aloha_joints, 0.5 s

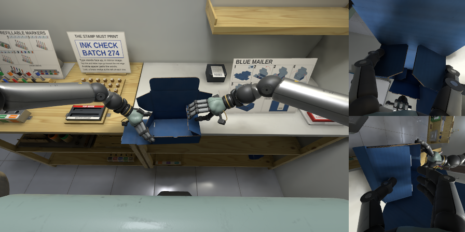R joints 73 56 -90 105 -40 25 49, 496 -88 142, -4 80 -59, -3 59 80, 45, tips 0 -32 145, 23 30 147, 0 30 147, -23 30 146. L joints 85 46 -119 95 -32 29 -35, 487 117 41, -15 -66 -74, 98 -3 -17, 126, tips 0 89 136, 23 -58 151, 0 -79 143, -23 -85 140. Torso joints 755. Base. Head 1 55. Camera 126 0 670, 57 1 -82, 1 -100 0
[1.491, 0.807, -2.075, 1.654, -0.554, 0.499, -0.611, 1.00, 0.000, 0.089, 0.136, 0.023, -0.058, 0.151, 0.000, -0.079, 0.143, -0.023, -0.085, 0.140, 1.267, 0.984, -1.572, 1.827, -0.695, 0.442, 0.851, 0.35, 0.000, -0.032, 0.145, 0.023, 0.030, 0.147, 0.000, 0.030, 0.147, -0.023, 0.030, 0.146, 0.755, 0.000, 0.000, 0.000, 0.011, 0.960]

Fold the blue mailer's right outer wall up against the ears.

[1.482, 0.807, -2.073, 1.652, -0.549, 0.497, -0.604, 1.00, 0.000, 0.069, 0.146, 0.023, -0.054, 0.151, 0.000, -0.068, 0.146, -0.023, -0.064, 0.148, 1.374, 0.873, -1.606, 1.865, -0.886, 0.228, 0.952, 0.11, 0.000, -0.016, 0.145, 0.023, 0.018, 0.147, 0.000, 0.017, 0.147, -0.023, 0.013, 0.147, 0.754, 0.000, 0.000, 0.000, 0.012, 0.960]
